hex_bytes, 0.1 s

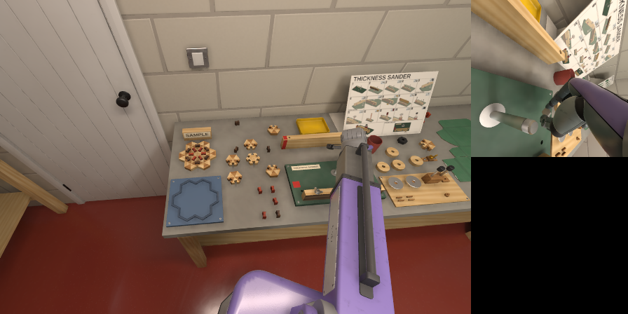R 520 761 541, 31 89 -33, 54 12 83, 0, tips 15 34 122, 16 62 122, 7 33 70, -8 28 64, -17 31 56. Base. Camera 831, 0 80 60, 100 0 0

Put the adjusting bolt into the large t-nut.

79E7E581696084686CFFF800800800800800800800800800800800800800800800800800800
